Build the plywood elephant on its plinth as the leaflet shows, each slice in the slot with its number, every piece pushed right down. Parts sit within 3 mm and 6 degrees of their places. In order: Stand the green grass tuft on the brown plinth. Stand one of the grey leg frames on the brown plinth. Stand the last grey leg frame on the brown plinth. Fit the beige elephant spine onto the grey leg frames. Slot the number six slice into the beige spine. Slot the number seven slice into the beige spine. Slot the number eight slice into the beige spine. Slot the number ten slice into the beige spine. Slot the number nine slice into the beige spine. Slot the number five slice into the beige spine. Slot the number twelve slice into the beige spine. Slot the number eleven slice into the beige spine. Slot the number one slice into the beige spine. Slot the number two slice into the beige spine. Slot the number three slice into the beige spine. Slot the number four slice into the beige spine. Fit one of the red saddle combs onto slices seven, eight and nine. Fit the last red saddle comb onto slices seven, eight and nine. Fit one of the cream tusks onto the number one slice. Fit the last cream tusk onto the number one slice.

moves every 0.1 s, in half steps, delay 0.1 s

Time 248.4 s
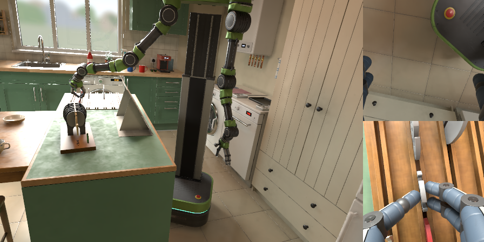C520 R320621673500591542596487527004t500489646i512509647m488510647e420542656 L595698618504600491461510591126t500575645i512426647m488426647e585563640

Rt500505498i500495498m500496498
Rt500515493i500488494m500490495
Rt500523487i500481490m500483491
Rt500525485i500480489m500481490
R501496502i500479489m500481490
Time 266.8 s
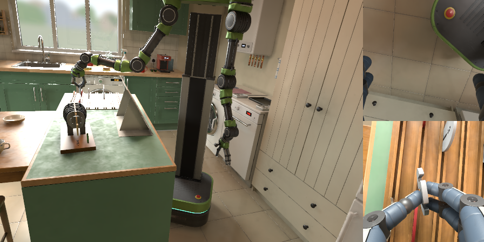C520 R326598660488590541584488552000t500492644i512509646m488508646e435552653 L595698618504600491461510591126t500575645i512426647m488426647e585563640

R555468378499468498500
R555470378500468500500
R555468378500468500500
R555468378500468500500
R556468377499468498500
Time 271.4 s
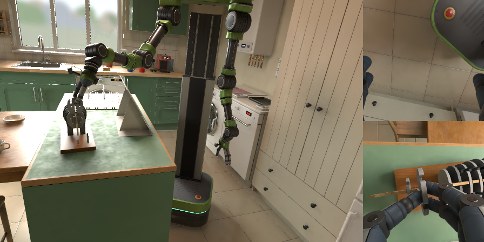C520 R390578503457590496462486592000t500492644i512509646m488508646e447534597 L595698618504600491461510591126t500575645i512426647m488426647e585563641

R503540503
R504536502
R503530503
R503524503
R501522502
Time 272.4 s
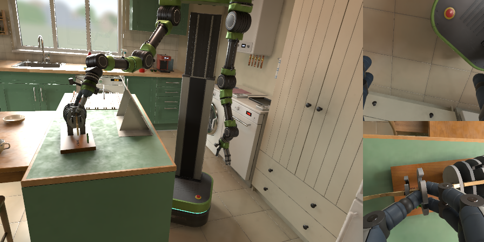C520 R390588503457590497462485591000t500492644i512509646m488508646e448535598 L595698618504600491461510591126t500575645i512426647m488426647e585563641

R501500502t500505498i500494498m500495498
Rt500499500i500501500m500501500
Rt500498500i500502500m500502500
R503496503t500497500i500503500m500503500
R503492503t500497500i500504500m500504500
R503488503t500495500i500505500m500506500
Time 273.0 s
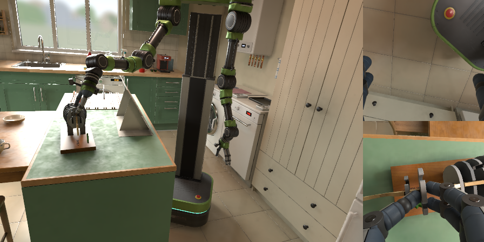C520 R390588503457590497462485591006t500488645i512511647m488511646e448535598 L595698618504600491461510591126t500575645i512426647m488426647e585563641

R501484502
R501480502m500503500
R501478502
R501472504
R499470508t500499500
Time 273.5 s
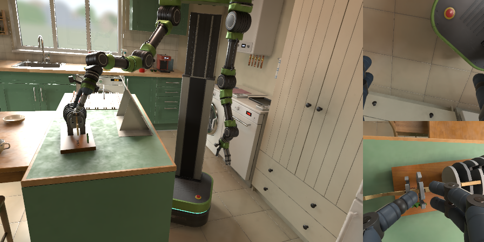C520 R390585503457590496462485591015t500484645i512516647m488516646e448535598 L595698618504600491461510591126t500575645i512426647m488426647e585563641

R497466513
R495470519
R494482521
R494498524
R494514515
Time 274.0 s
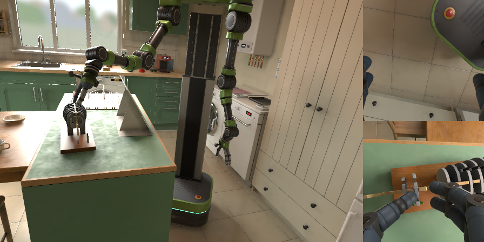C520 R389580506457590496461485591016t500483645i512516647m488516646e447537600 L595698618504600491461510591126t500575645i512426647m488426647e585563641

R498526510
R501532504
R503532503
R503524503
R501516502
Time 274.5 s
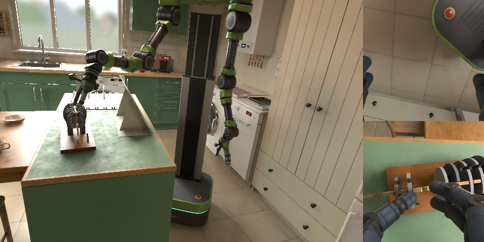C520 R388586507457590497462485591016t500483645i512516647m488516646e448538601 L595698618504600491461510591126t500575645i512426647m488426647e585563641

hold
hold
hold
R501476504t500500501
R499454511500502500500
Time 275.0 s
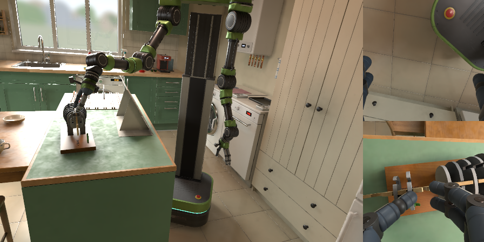C520 R388587507457590497462485591016t500483645i512516647m488516646e448538601 L595698618504600491461510591126t500575645i512426647m488426647e585563641

R491442533500508500500
R482450559501514502500
R474474590500522503500
R466494612500528503500
R462510626498532504500
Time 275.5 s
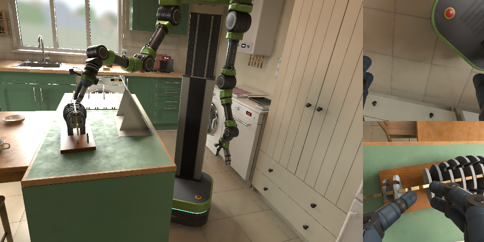C520 R385579518456590500470485594016t500483646i512516647m488516646e449544609 L595698618504600491461510591126t500575645i512426647m488426647e585563641

R460514630498534504500
R459516631498534504500
R459514631500534503500
R459514631500534503500
R460514630500534503500
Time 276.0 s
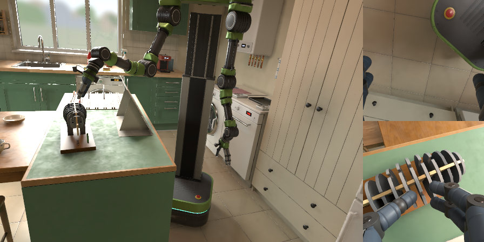C520 R376582545455589509493486599016t500483646i512516647m488516646e452553624 L595698618504600491461510591126t500575645i512426647m488426647e585563640

R460514630501534504500
R460514630501532504500
R460516630501532504500
R460516630501532504500
R459514631501534504500
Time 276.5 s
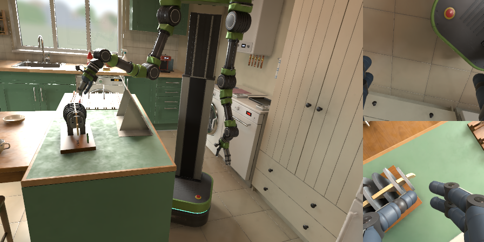C520 R368585573457588520517487598016t500483646i512516647m488516646e456558637 L595698618504600491461510591126t500575645i512426647m488426647e585563640

R459514631501534504500
R460516630501534504500
R459516628501532504500
R460516630503532503500
R459514631503534503500
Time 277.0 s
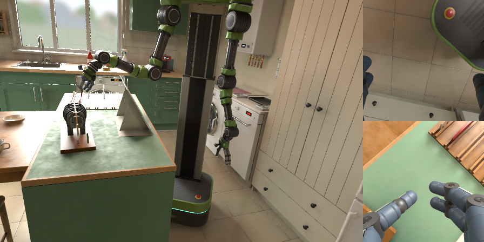C520 R359589600461587530541487590016t500483646i512516647m488516646e458560645 L595698618504600491461510591126t500575645i512426647m488426647e585563640

R460514630503534503500
R457514630503534503500
R459514628503532503500
R459516631503532503500
R459514631502532506500
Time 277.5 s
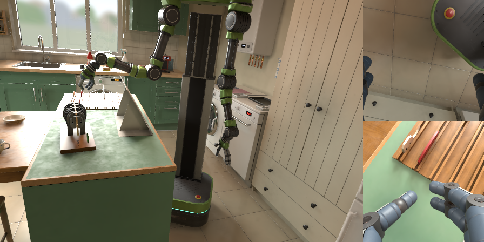C520 R350592628468586540562487578016t500483646i512516647m488516646e457560650 L595698618504600491461510591126t500575645i512426647m488426647e585563640

R459514631504534505500
R459514628504534505500
R459516628503534503500
R459516628503532503500
R459514631503532503500
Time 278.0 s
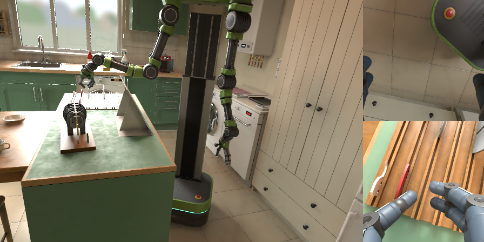C520 R341596655477585548579488560016t500483646i512516647m488516646e451559653 L595698618504600491461510591126t500575645i512426647m488426647e585563640

R460514630503532503500
R460514630503532503500
R459514628503532503500
R459514628504532502500
R463520617504530502500
